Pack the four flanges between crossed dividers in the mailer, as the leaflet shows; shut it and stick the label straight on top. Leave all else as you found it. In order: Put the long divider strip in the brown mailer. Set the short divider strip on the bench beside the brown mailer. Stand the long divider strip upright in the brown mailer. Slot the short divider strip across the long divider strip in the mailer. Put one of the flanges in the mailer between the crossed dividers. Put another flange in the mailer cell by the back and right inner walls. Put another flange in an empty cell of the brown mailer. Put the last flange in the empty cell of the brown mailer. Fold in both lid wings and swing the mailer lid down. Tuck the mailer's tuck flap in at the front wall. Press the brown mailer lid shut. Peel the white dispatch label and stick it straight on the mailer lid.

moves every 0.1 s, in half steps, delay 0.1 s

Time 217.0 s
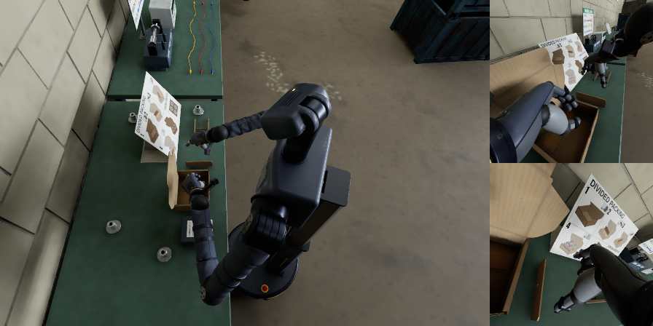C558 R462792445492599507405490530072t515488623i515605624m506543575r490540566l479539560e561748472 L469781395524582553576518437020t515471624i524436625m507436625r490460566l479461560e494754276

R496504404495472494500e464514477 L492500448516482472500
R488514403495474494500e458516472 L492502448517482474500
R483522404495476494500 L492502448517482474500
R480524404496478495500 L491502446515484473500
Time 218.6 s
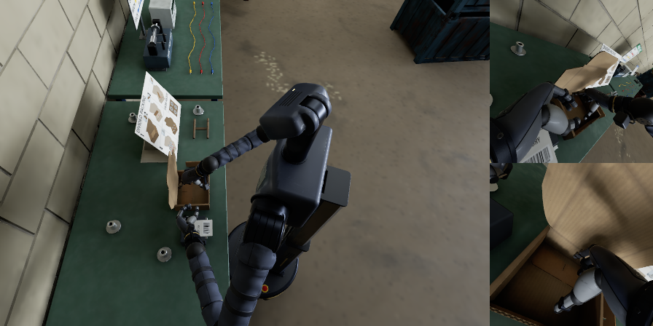C558 R456809402500600500400500494072t515488623i515605624m506543575r490540566l479539560e545759452 L465780362531535588595480474020t515471624i524436625m507436625r490460566l479461560e505733245

R501520502
R501538502
R502540499
R500530500
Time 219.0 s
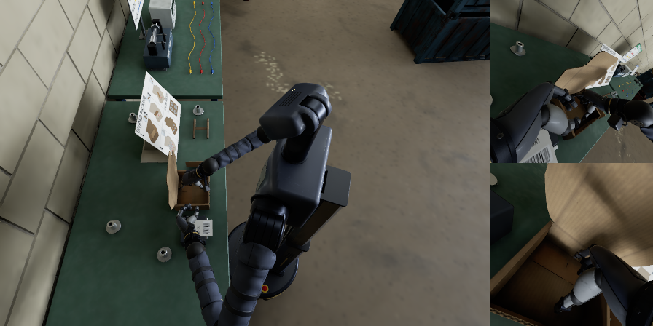C558 R456814402500600500400500494072t515488623i515605624m506543575r490540566l479539560e546759451 L465780362531535588595480474020t515471624i524436625m507436625r490460566l479461560e505734245

R500524500
R500516500
R500508500
hold
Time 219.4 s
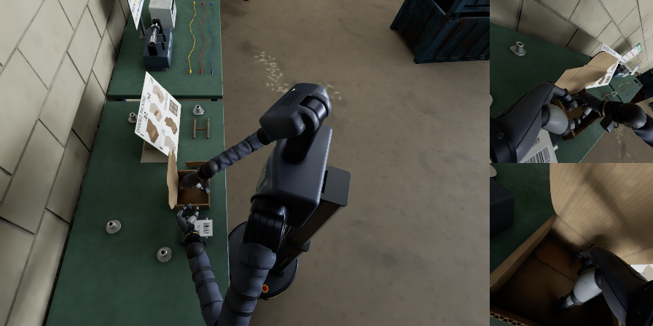C558 R456819402500600500400500494072t515488623i515605624m506543575r490540566l479539560e546760449 L465780362531535588595480474020t515471624i524436625m507436625r490460566l479461560e505734245

hold
Rt500509501i500496501
hold
Rt500508501i500496501
Ri500495501
Rt500507502i500490502m500500498r500500498l500500499
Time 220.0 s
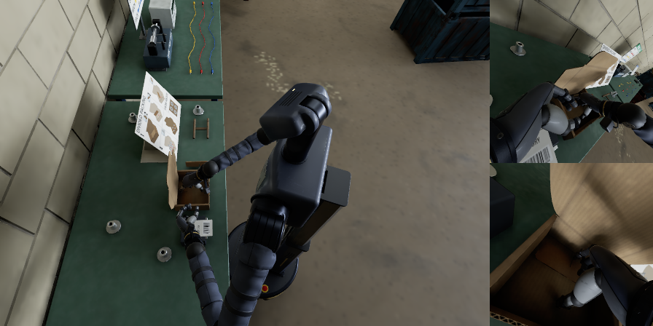C558 R456819402500600500400500494061t515496624i515601625m506543575r490540566l479539560e546760449 L465780362531535588595480474020t515471624i524436625m507436625r490460566l479461560e505734245

Rt500509502i500489502m500500497r500500497l501500497
Rt500508501m500500497
R503500500m500500497r500500497
R504502502m500500497r500500497l500500498
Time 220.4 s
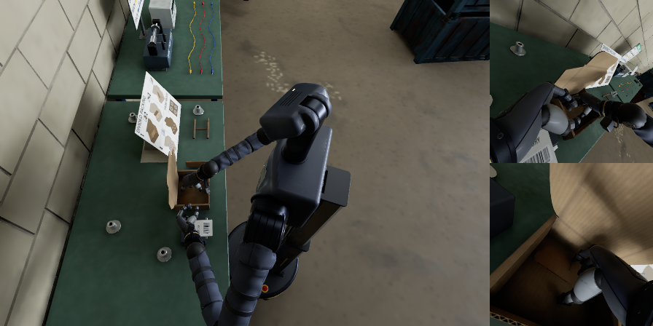C558 R456818402500600500400500494052t515501625i515592627m506543572r490540564l479539557e546760449 L465780362531535588595480474020t515471624i524436625m507436625r490460566l479461560e505734245

R508502501t500502500m500500497l500500498e502496509
R511502501t501500500i500499500m500500497r500500497l500500498e505496509
R514502502t500497500i500501500m500500497r500501498l500501498e511500507
R514502502t500496499i500502499m500501499l500501499
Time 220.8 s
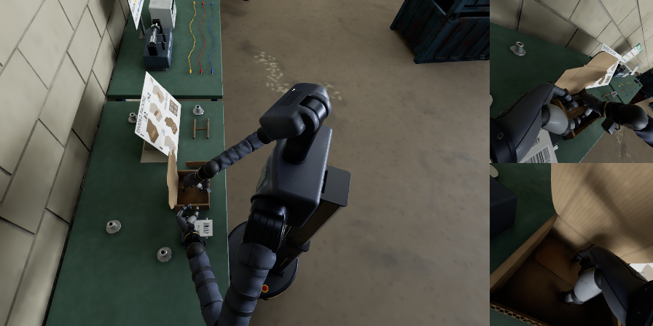C558 R457818402500600500400500494047t515505625i515590627m506543568r490540561l479539555e547759451 L465780362531535588595480474020t515471624i524436625m507436625r490460566l479461560e505733245

R513502500t500495499i500502499m500500501r500501501l500501501
R510502500i500502499m500500502r500500502
Rm500500503r500500503l501499502
Rt500498500i500501500l501499502
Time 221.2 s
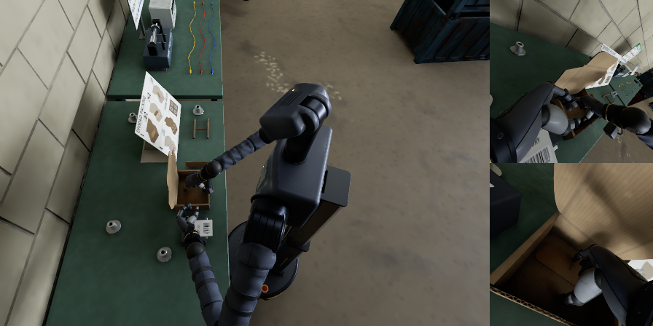C558 R460818402500600500400500494053t515501624i515594626m506543568r490541561l478540555e549760451 L465780362531535588595480474020t515471624i524436625m507436625r490460566l479461560e505734245

Rm500500503r500500502
Ri500501500l500500502
Rt500504500i500498500
R500496500t500508501i500493501m500500499r500500499l500500499
R498494501t500508501m500500497r500500497l500500498
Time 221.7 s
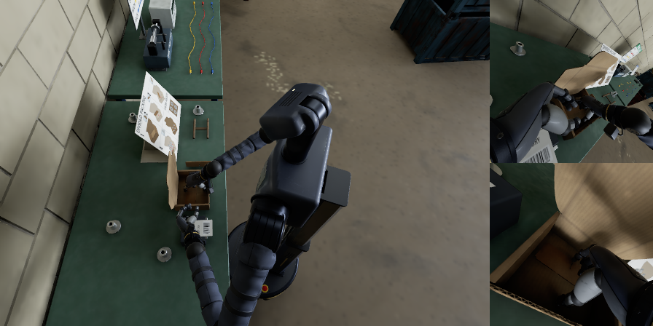C558 R460818402500600500400500494055t515499625i515594626m506544572r490541563l479540558e549760451 L465780362531535588595480474020t515471624i524436625m507436625r490460566l479461560e505734245

R492494503500502500500t500506500i500494500
R486498508500506500500m500500497r500500497l501501498
R486498508500506500500t500498497i500501496m500500505r500499505l500499504
R492500503t500500492i500499492
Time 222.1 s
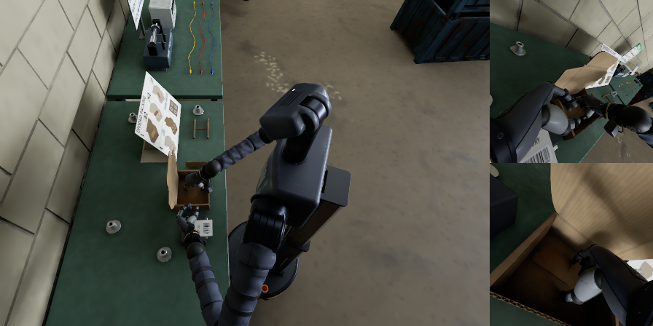C558 R459818403500600500400500496042t515508625i515586626m506544569r490541561l479540555e548760451 L465780362531535588595480474020t515471624i524436625m507436625r490460566l479461560e505734245

Rt500501492i500499492l500499504
Rt500502493i500497492
Rt500503496i500499498
R498500501500502500500t500501498i500500499
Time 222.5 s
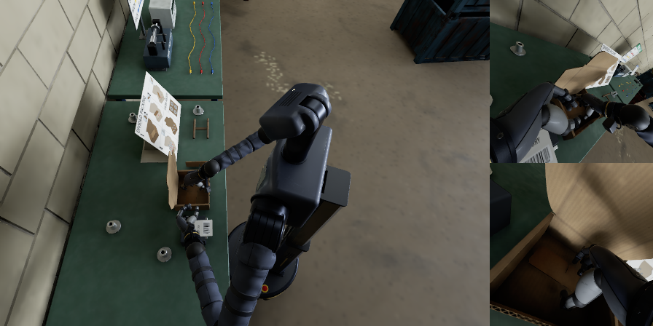C558 R458818403500600500400500497039t515509616i515584616m506544574r490540566l479539560e547760451 L465780362531535588595480474020t515471624i524436625m507436625r490460566l479461560e505734245

R495502507500506500500t500503498i500498500
R493506508500508500500t500505499i501494499m500500498r500501498l500501498
R497510505t500505499m500500497r500500497l501500497
R498514501t500499500i500502500m500500501r500500501l500500501
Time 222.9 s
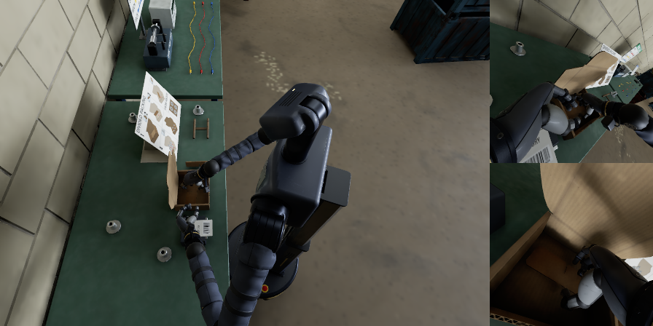C558 R457818404500600500400500501034t516513614i516580616m506544573r490540565l479539559e547760449 L465780362531535588595480474020t515471624i524436625m507436625r490460566l479461560e505734245

R500514500t499500500i500501500m500500501r500500501l500500501
R500512500t500501500i500499499m500500498r500501498l500501499
R500510500t500503500r500500497
R503510500t501503499i500497499
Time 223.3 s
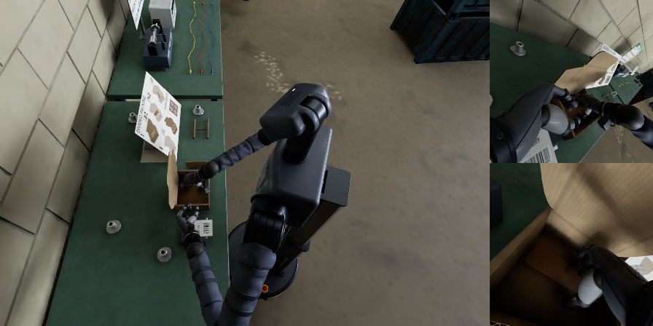C558 R456821404500600500400500501033t515514614i516580615m506544572r490541564l479540558e547761449 L465780362531535588595480474020t515471624i524436625m507436625r490460566l479461560e505734245

R503510500m500500497r500500497l501500498
Rt501502499m500500497l500500498
Ri500499499m500500497r500500497l500500498
Rt501500499i500500499m500500497r499501498l500500498
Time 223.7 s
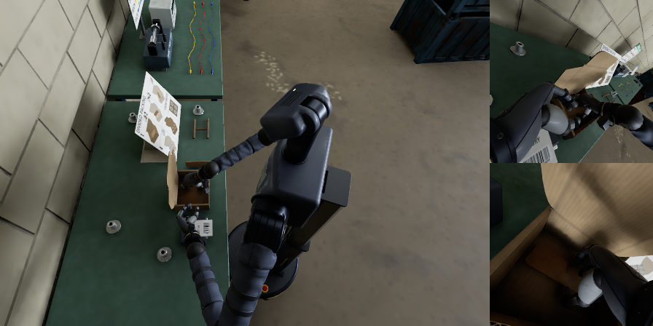C558 R456821404499600500400499501031t515515613i516578614m506544568r491541561l479540555e547761449 L465780362531535588595480474020t515471624i524436625m507436625r490460566l479461560e505734245

R503508500t500501499i500499499l500501498
R503508500t500502499m500501498
R503510500i500498499r500501499
R503510500
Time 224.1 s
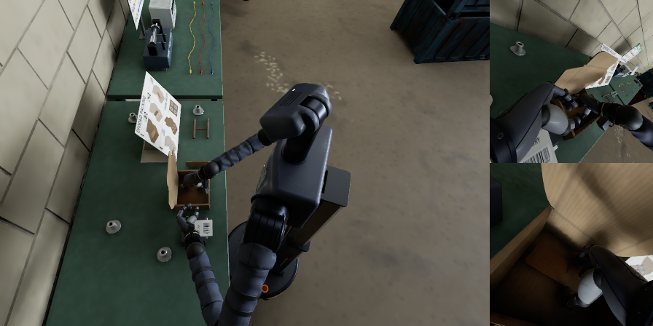C558 R456821404499600500400499501031t515516611i516578612m506544565r490541559l478541553e547761448 L465780362531535588595480474020t515471624i524436625m507436625r490460566l479461560e505734245

R503510500t500502499r500501499l500500499
Ri500498499
Rt501502499
Rr500500499
Rm500500499
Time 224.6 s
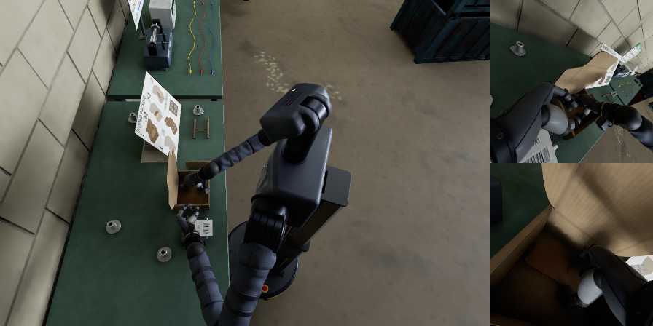C558 R456822404499600500400499501029t515517610i516577611m506545565r490542558l478541552e547761448 L465780362531535588595480474020t515471624i524436625m507436625r490460566l479461560e505734245

hold
hold
hold
Rm500500501
Rr500500501
Rl501500501
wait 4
R503502500
R503500500
R503496500
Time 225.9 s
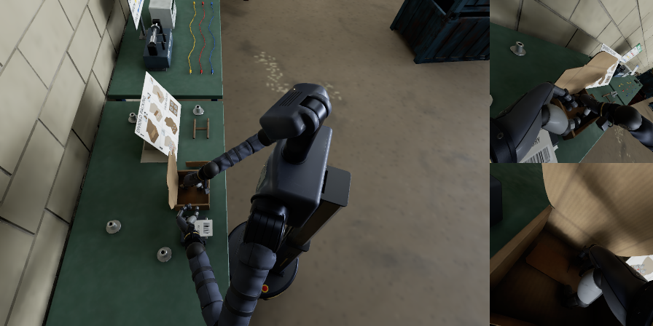C558 R456822404500600500400500501029t515517610i516577611m506545565r490542558l479541553e547761448 L465780362531535588595480474020t515471624i524436625m507436625r490460566l479461560e505734245

R501494502t499501499
R500490500i500498499
R500488500t499502499m500500499r500500499l500500499
R500486500r500501498l500501499
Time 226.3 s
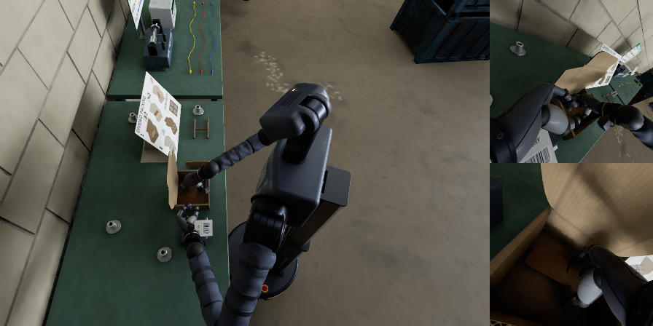C558 R457820404500600500400500501029t515517609i516577611m506545565r490542558l479541553e548761449 L465780362531535588595480474020t515471624i524436625m507436625r490460566l479461560e505734245

R500486500t501503499m500500498l500501498
R500490500
hold
Ri501497499r500500499
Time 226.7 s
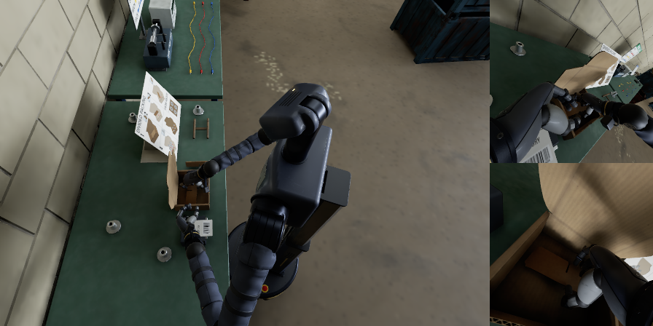C558 R457818404500600500400500501029t515517609i516577611m506545563r490543557l478542551e548760449 L465780362531535588595480474020t515471624i524436625m507436625r490460566l479461560e505734245

Rt500502500
Rt500503500i501496499
Rt500506499i501493498
R500498500t500507499
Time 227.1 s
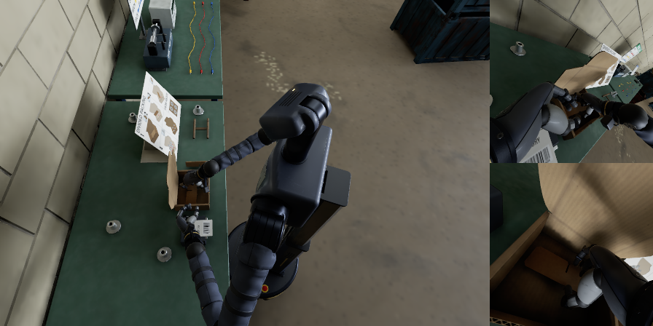C558 R457818404500600500400500501029t515517609i516577610m506545563r490543556l478542551e548760449 L465780362531535588595480474020t515471624i524436625m507436625r490460566l479461560e505734245

R500494500
R500490500
R500488500
R500486500
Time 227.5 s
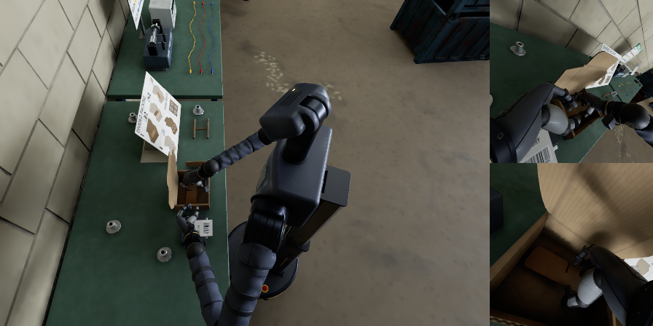C558 R457816404500600500400500501029t515517609i516577610m506545563r490543556l478542551e547760450 L465780362531535588595480474020t515471624i524436625m507436625r490460566l479461560e505734245

R498490501
hold
hold
hold
R502494499
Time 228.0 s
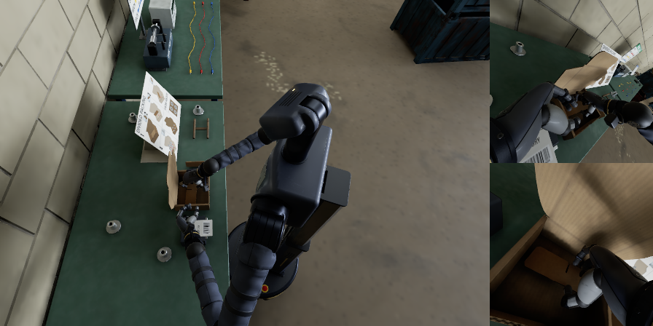C558 R456815404500600500400500501029t515517609i516577610m506545563r490543556l478542551e547760450 L465780362531535588595480474020t515471624i524436625m507436625r490460566l479461560e505734245

R502484496
R502472496
R499462496
R500450497
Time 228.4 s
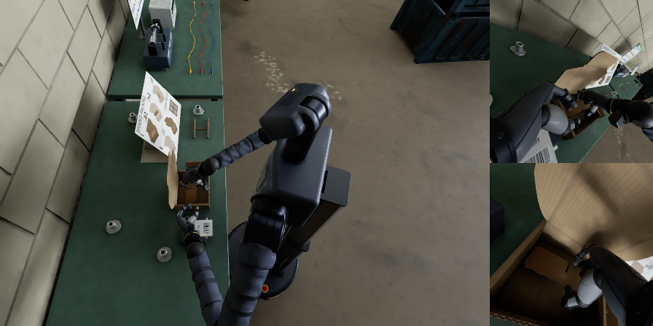C558 R457811404500600500400500501029t515517609i516577610m506545563r490543556l478542551e547760450 L465780362531535588595480474020t515471624i524436625m507436625r490460566l479461560e505734245

R502442499e487490515
R501442502501498502500
R501446504504496505500
R505456513508494514500
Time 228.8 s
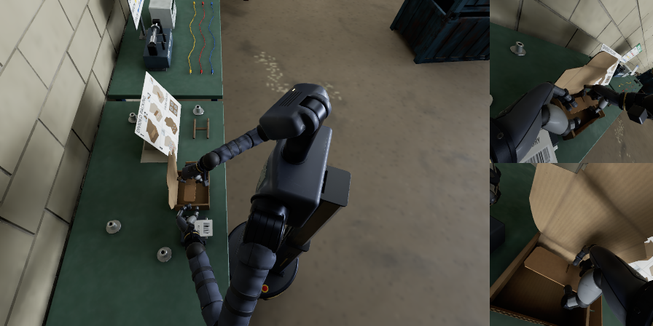C558 R457798404498600501400498500029t515517609i516577610m506545563r490543556l478542551e545758454 L465780362531535588595480474020t515471624i524436625m507436625r490460566l479461560e505734245

R509466521512490521500
R513474523515486526500
R511476524517484528500
R511476524518486529500
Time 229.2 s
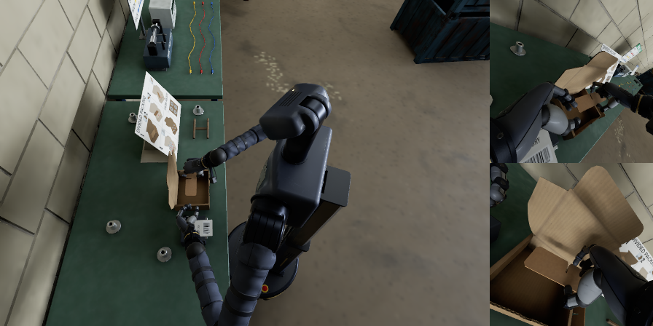C558 R458792408482598510402483492029t515517609i516577610m506545563r490543556l478542551e550756458 L465780362531535588595480474020t515471624i524436625m507436625r490460566l479461560e505734245

R511476524518486529500
R511478524517486528500
R511478527517486528500
R511478527517486528500
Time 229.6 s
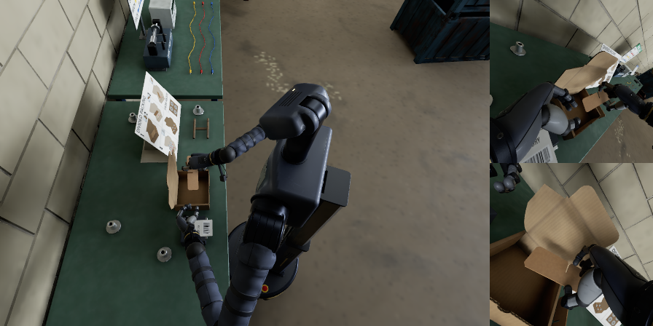C558 R459786414461590519409465478029t515517609i516577610m506545563r490543556l478542551e559753465 L465780362531535588595480474020t515471624i524436625m507436625r490460566l479461560e505734245

R511478527517486528500e541476526 L500500503
R511478527518486529500e541476524 L498498514
R511478527518486529500e545480518 L498496532
R509480528517486528500 L494494561
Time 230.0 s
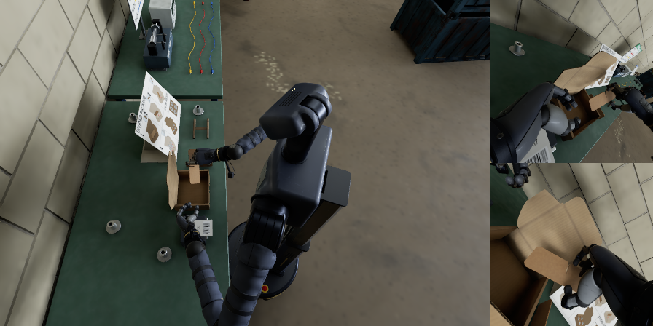C558 R461780420438575525423449462029t515517609i516577610m506545563r490543556l478542551e570748471 L464780365531535588595480474020t515471624i524436625m507436625r490460566l479461560e506737247

R509478528517486528500 L491490586
R511478530518486529500 L490488597
R511478530518484529500 L488488598
R509480528518484529500 L490486597
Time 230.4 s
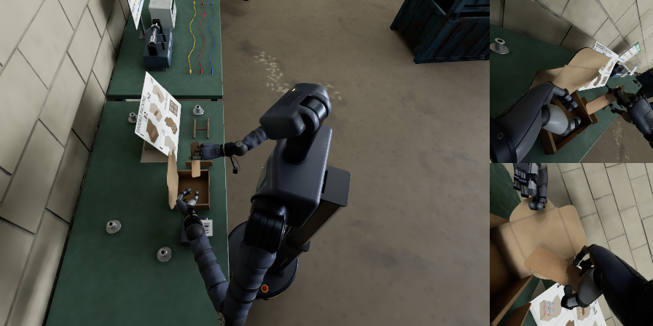C558 R463775426424559526437441449029t515517609i516577610m506545563r490543556l478542551e578745472 L463778382532535588594480474020t515471624i524436625m507436625r490460566l479461560e509750260

R508482529518486529500e533490500 L490488597
R509482528518486529500e510474523 L490488597
R507480528517486528500 L489488593
R504482522513488523500 L493490572500500500500
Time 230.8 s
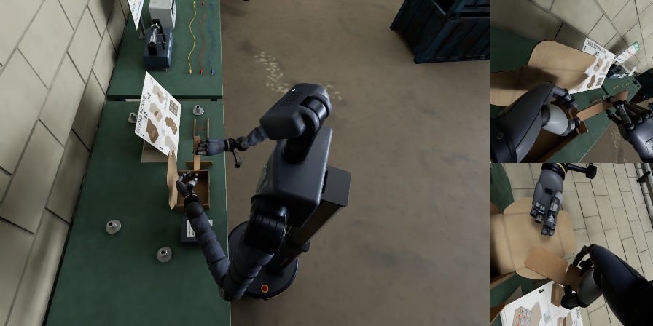C558 R464770432411539523456438435029t515517609i516577610m506545563r490543556l478542551e584742473 L460775403532535588594480474020t515471624i524436625m507436625r490460566l479461560e508762281

R504486515511492517500 L496494547
R504492505 L498498520
R502496499502498503500 L500498503
R500498497
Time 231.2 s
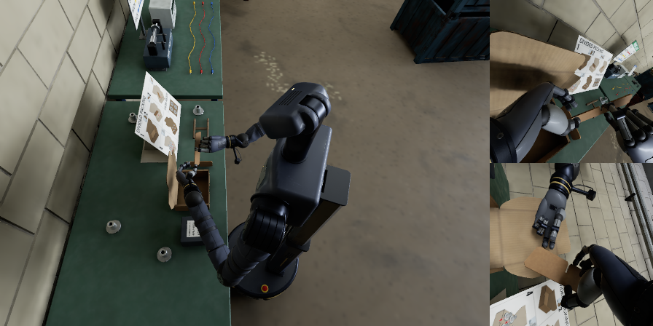C558 R465768434406528520466438429029t515517609i516577610m506545563r490543556l478542551e582736479 L459774411532535588594480474020t515471624i524436625m507436625r490460566l479461560e507765293

hold
L501502504t500497500i500503500m500503500
L507506515501498502500t500496499i500502499m500501500l500500499
L513512526502494503500t500497500i500503500m500502500
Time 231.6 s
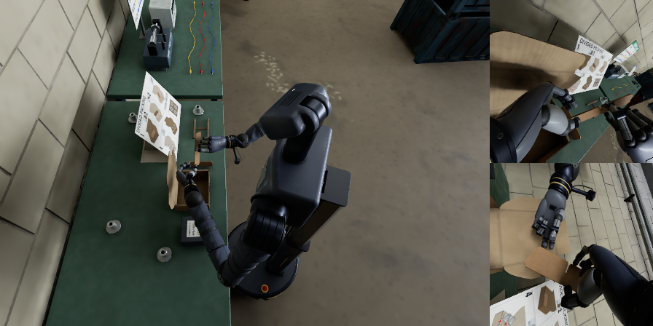C558 R465768434406528520466438429029t515517609i516577610m506545563r490543556l478542551e582736479 L459774412531535588595480474018t515470624i524437626m507437625r490460566l479461560e507765293

L513512530t500497500i500502500
L512512531t500493498i500504499m500503499r500500498l500499498
L508510527t500499500i500501500m500501500r500501500l501500500
L506508521t500502500i500499500r500500501
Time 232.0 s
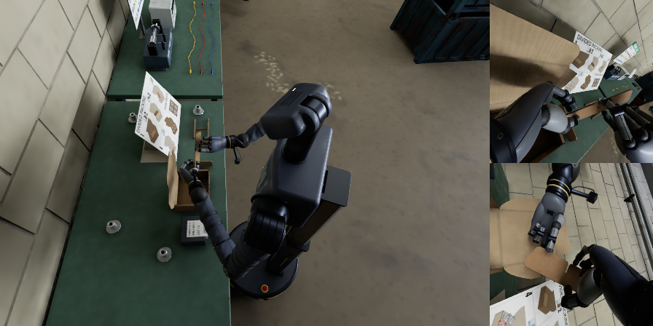C558 R465768434406528520466438429029t515517609i516577610m506545563r490543556l478542551e582736479 L462777418529534589595482476009t515464623i524441625m507439625r490460565l478461558e512767300

L504504512r500500501
Lt500502501l500500501
hold
hold
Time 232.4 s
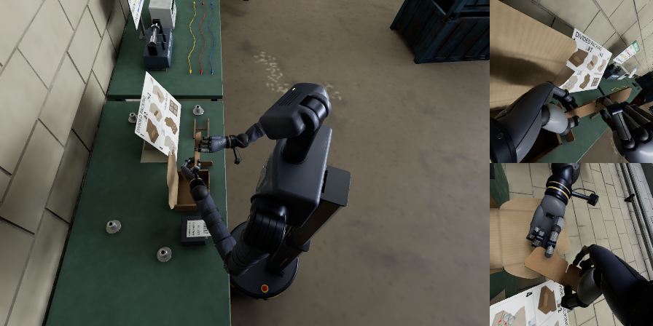C558 R465768434406528520466438429029t515517609i516577610m506545563r490543556l478542551e582736479 L463778421529534589595482476013t515467624i524439625m507439625r490460566l479461560e513767302

Lt500496500i500503500m500503500
Lt500494499i500504500m500504500
Lt500494500i500504500m500504500
Lt500495500i500505500m500504500
Li500505500m500504500
